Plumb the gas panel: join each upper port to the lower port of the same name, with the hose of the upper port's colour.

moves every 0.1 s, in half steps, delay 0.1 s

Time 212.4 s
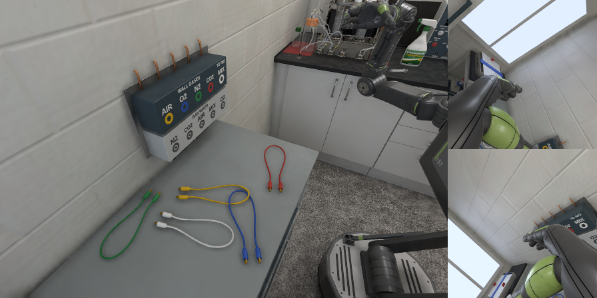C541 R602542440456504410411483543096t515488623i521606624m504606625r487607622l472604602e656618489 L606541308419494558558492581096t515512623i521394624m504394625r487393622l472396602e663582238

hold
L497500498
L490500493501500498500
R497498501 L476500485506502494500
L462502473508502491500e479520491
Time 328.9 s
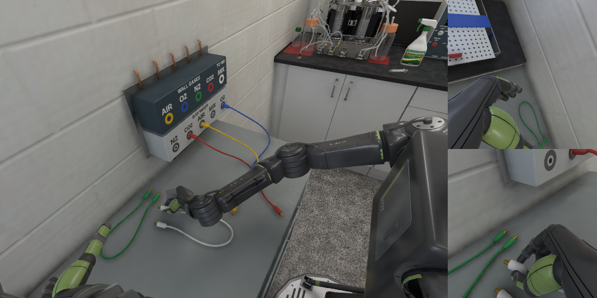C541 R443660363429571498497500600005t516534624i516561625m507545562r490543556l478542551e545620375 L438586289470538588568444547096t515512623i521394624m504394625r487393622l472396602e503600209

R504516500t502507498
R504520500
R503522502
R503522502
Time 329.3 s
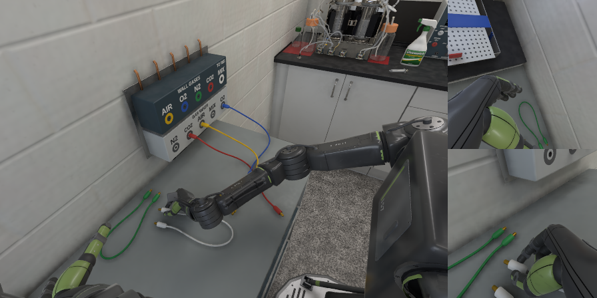C541 R444664363429571498497500600004t517534624i516561625m507545562r490543556l478542551e545622373 L438586289470538588568444547096t515512623i521394624m504394625r487393622l472396602e503600209

R503518499
R503510499
hold
R503500502
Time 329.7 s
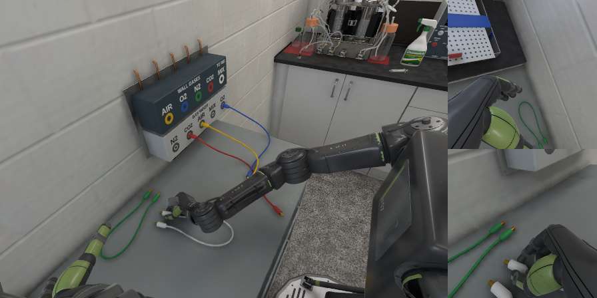C541 R443668362429571498497500600004t517534624i516561625m507545562r490543556l478542551e546623372 L438586289470538588568444547096t515512623i521394624m504394625r487393622l472396602e503600209

hold
hold
Rt500505499i500494499
Rt500502500i500498500
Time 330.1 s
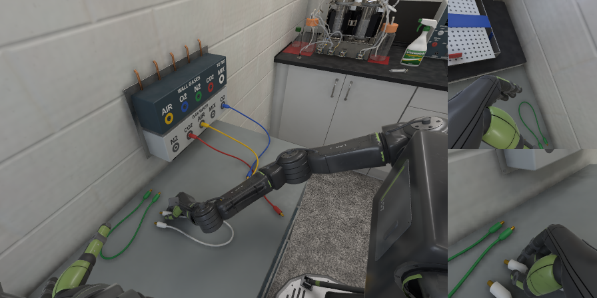C541 R443668363429571498497500600004t517534624i516561625m507545562r490543556l478542551e546623372 L438586289470538588568444547096t515512623i521394624m504394625r487393622l472396602e503600209

Rt500499500i500501500
Rt500497500i500503500
Rt500495500i500505500
Rt500493500i500506500m500499505r500498503l501498502
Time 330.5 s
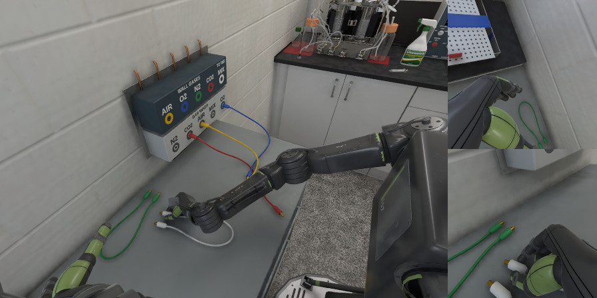C541 R444668363429571498497500600008t517531624i516563625m507545562r490543556l478542551e546623372 L438586289470538588568444547096t515512623i521394624m504394625r487393622l472396602e503600209

Rt499495500m499499506r500497504l501497503
Rt499497500m499500506r500498507l500498505
Rm499500506
Rt499499500i499500500m500500503r500500504l501500503
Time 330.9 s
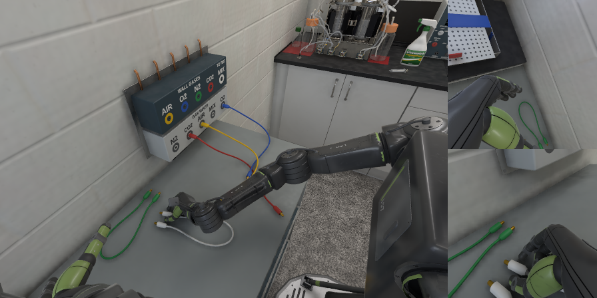C541 R443668363429571498497500600016t516526624i516568625m506544568r490540560l478539555e546623372 L438586289470538588568444547096t515512623i521394624m504394625r487393622l472396602e503600209

R504496500m500500502l501500502
R510488499m500500502r500500502
R517478496r500500502l500500502
R525466495m500500502
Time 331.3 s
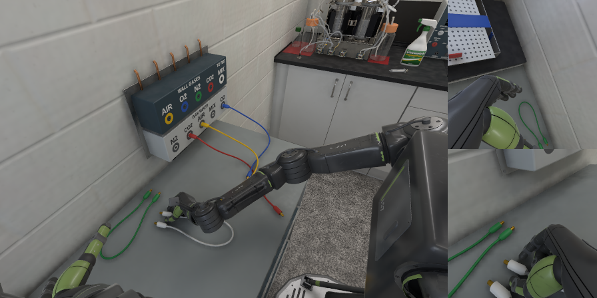C541 R444667362429571498497500600016t515525624i515569625m506544572r490540565l479539558e546623374 L438586289470538588568444547096t515512623i521394624m504394625r487393622l472396602e503600209

R532458495m500500502e507492533
R529462495e503488528
R521470497
R511484498
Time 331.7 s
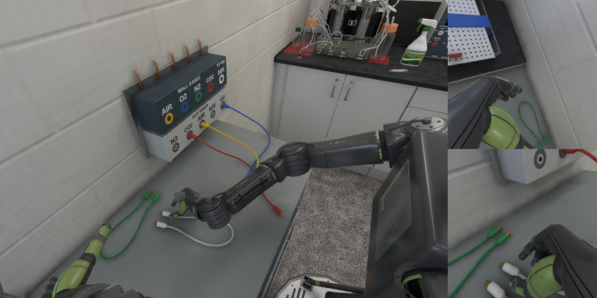C541 R450660361429571498497500600016t515525624i515569625m506544574r490540566l478539559e547622380 L438586289470538588568444547096t515512623i521394624m504394625r487393622l472396602e503600209

hold
R503498499
hold
R502498501501498503500
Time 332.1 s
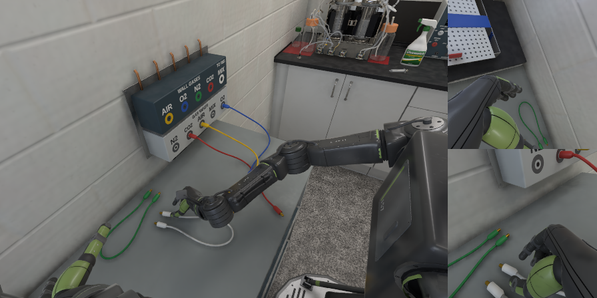C541 R450659361429571498497500600016t515525624i515569625m506544574r490540566l478539559e547622380 L438586289470538588568444547096t515512623i521394624m504394625r487393622l472396602e503600209

R494506506501496503500
R483516508500492500500
R474524511500490500500
R471530512500488500500
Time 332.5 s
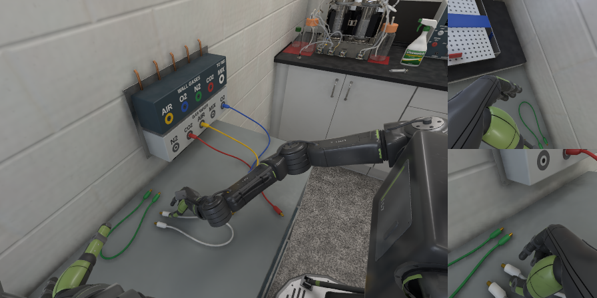C541 R447662362429570495492500600016t515525624i515569625m506544574r490540566l478539559e547622379 L438586289470538588568444547096t515512623i521394624m504394625r487393622l472396602e503600209

R480530509500490500500
R492524505
R501518503
R502512501
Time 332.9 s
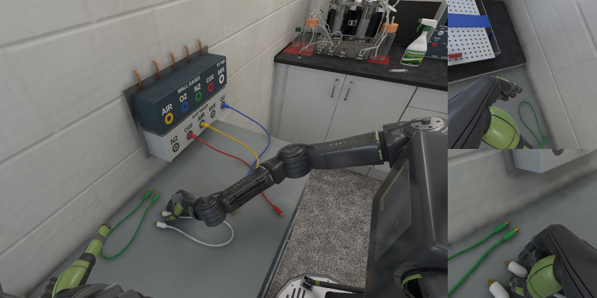C541 R443668363429570491488500599016t515525624i515569625m506544574r490540566l478539559e547623378 L438586289470538588568444547096t515512623i521394624m504394625r487393622l472396602e503600209

hold
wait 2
L502498501
Rt499504500i500496500
R503504499
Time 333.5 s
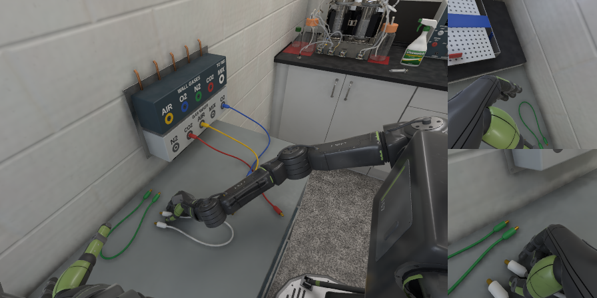C541 R443668363429570492488499599016t516525624i515568625m506544574r490540566l478539559e547624377 L438586289470538588568444547096t515512623i521394624m504394625r487393622l472396602e503600209

R503506499i500495500
Rt499504500i500495500
Ri500495500
Rt499504500i500494500
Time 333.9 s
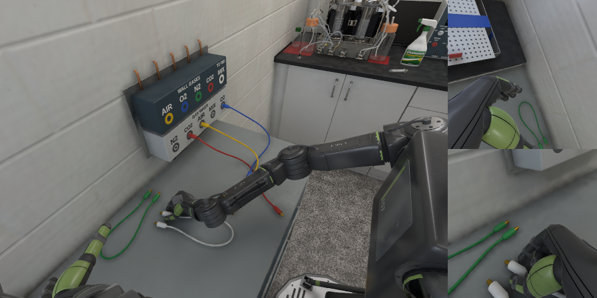C541 R443668363429570492488499599011t516529624i515565626m506544574r490540566l478539559e547624377 L438586289470538588568444547096t515512623i521394624m504394625r487393622l472396602e503600209

Rt499504500i500493500
Rt499504500i500493499
Rt499503499
Rt500511496i502486495m500500498r500500498l500501499
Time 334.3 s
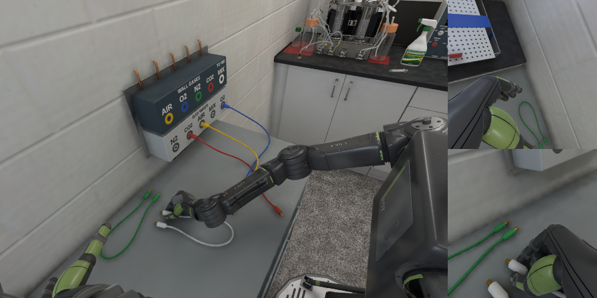C541 R443668363429570492488499599006t516532625i516562627m506544574r490540566l478539559e547624377 L438586289470538588568444547096t515512623i521394624m504394625r487393622l472396602e503600209

Rt501520493i504478491m500500497r500500497l501500497
R504502498t501522492i504477490m500500497l501501497
R504496500t501522492i503477490m500500497r500500497
R503492502t501521492m500500497r500500497l501501498
